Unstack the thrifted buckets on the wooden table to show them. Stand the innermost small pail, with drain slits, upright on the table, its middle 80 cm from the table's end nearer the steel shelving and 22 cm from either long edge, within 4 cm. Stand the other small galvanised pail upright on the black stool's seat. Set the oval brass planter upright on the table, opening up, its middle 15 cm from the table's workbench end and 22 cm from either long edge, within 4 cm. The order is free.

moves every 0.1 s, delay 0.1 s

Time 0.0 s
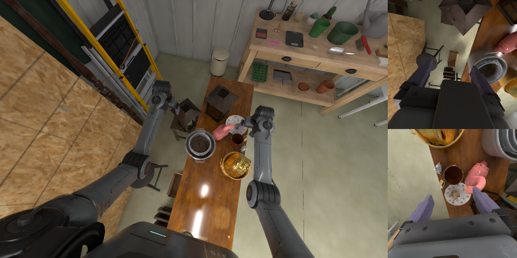C568 R583696328500600500403500526094e562635240 L462685355500600500597500474094e442638267

hold
R500497494502500499500
R500493485506499497500
R501488474510498494500
R500483466513497492500
R500480461515496492500
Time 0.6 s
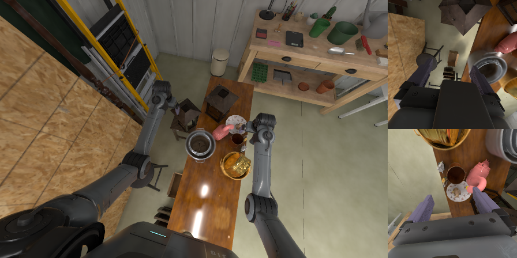C568 R583692320507599512403504524094e561642228 L462684355500600500597500474094e442638267

R500479460516496492500
R500478460516496491500
R499478460516496491497
R498480460516496491500
R496482461516496491496
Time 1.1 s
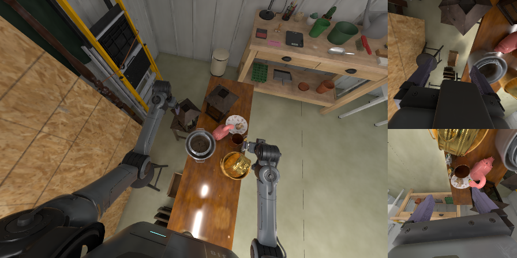C568 R583680297520589542403513519091e564649190 L462684355500600500597500474094e442638267

R492486462516495491500e548470433
R489490462516494492493e541466443
R486494462516494492500e526467450
R486496463516494491492
R484499463515494490500
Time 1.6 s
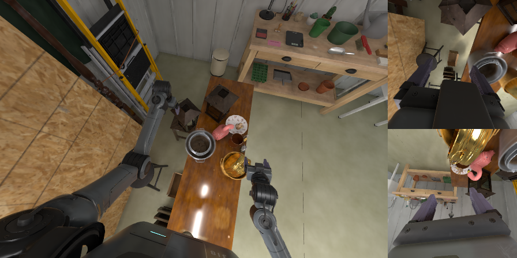C568 R577674276527568568404523514074e584634156 L462685355500600500597500474094e442638267

R481502463515493489490
R480505464515493490500
R479506464515493490492
R478506466514493490500
R477506467514493491496
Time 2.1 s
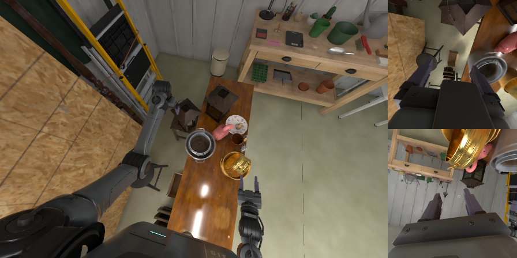C568 R566675255527541587408538510054e582619136 L462685355500600500597500474094e442638267

R481505472512494493500
R486503480508496495500
R492501489505497497500
hold
hold
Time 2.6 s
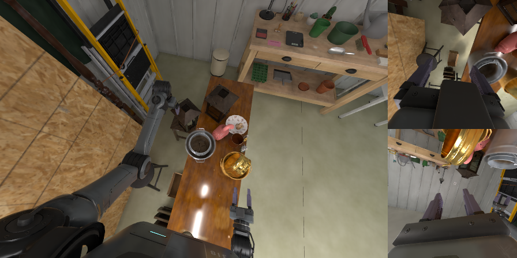C568 R558677244522523595411545509050e579615130 L462685355500600500597500474094e442638267

hold
R500500500
B499498503
B498492510
B495484520
B493475530
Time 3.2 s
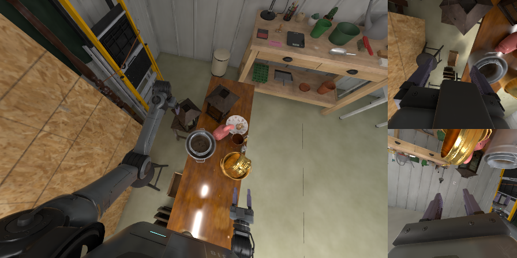C568 R558677244522523595411545509050e579615130 L462684355500600500597500474094e442638267

B491468539
B489461547
B488455555
B487449561
B486445567
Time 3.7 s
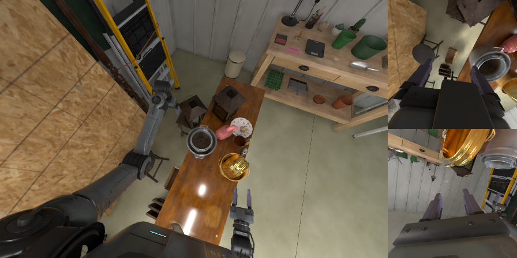C568 R558677244522523595411545510050e579615130 L462685355500600500597500474094e442638267

B486441572
B485439575
B485437577
B485436578
B485436578
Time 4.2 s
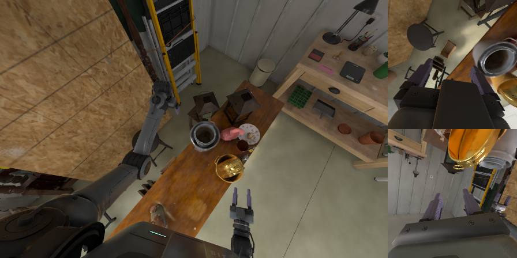C568 R558677244522523595411545510050e579615131 L462685355500600500597500474094e442638267

B485437576
B485440572
B486444568
B487449564
B489454557
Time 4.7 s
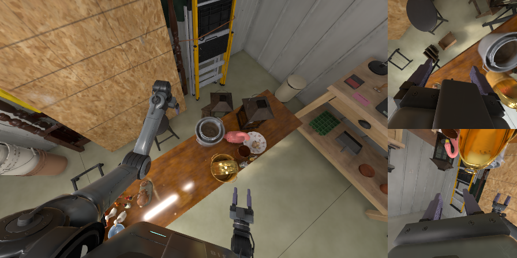C568 R558677244522523595411545510050e579615131 L462685355500600500597500474094e442638267

B490459549
B491466541
B492474533
B494482524
B497489513
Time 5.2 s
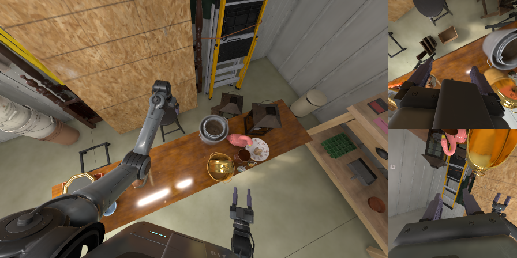C568 R559677244522523595411545509050e579615131 L462685355500600500597500474094e442638267

hold
hold
hold
hold
hold
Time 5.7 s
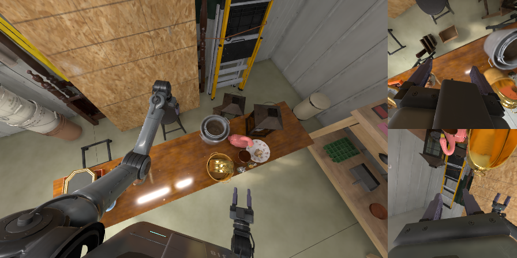C568 R558677244522523595411545509050e579615130 L462684355500600500597500474094e442638267

R498511502
R497523505
R495534508
R494542509
R493544509500501500500
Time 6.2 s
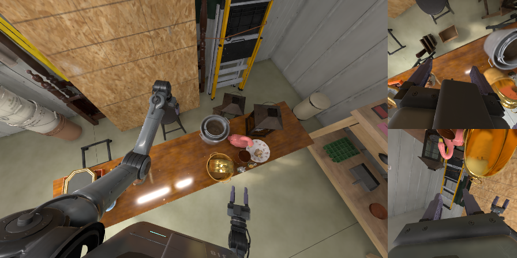C568 R557687246522523595411545510050e575621134 L462685355500600500597500474094e442638267

R494541509
R495532507
R498522505
R499511502
hold
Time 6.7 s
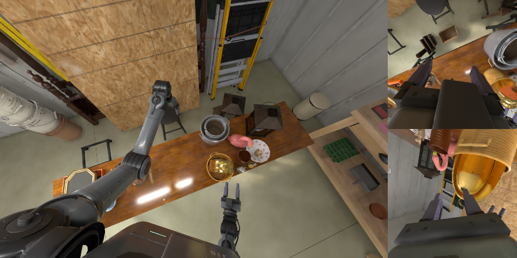C568 R554706250523522595411545511050e564632142 L462685355500600500597500474094e442638267

hold
hold
R503503510
R506506522499500500494
R508508533
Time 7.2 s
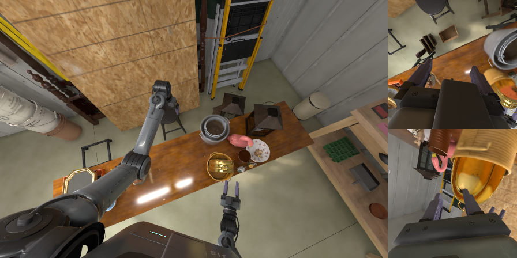C568 R555708253523523595411545510050e564633144 L462685355500600500597500474094e442638267

R509509537500500500488
R508508534
R507506527
R505506520
R504505516
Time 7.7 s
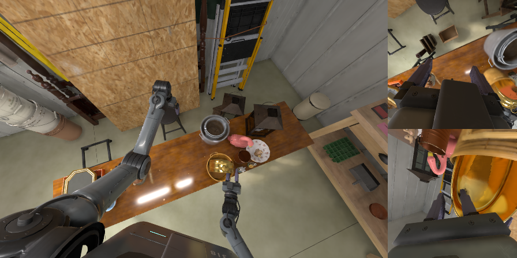C568 R559712271523523595411545510038e564640156 L462685355500600500597500474094e442638267

R502502509
hold
hold
R500500500500500500462
hold
hold
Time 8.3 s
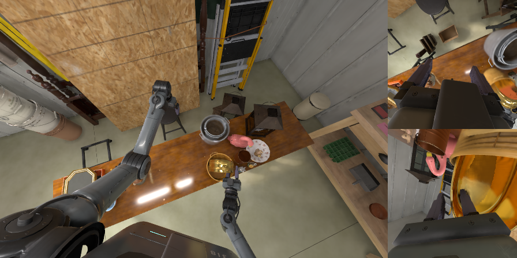C568 R560713274523523595411545510038e563642159 L462685355500600500597500474094e442638267

hold
hold
hold
hold
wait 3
R500488499
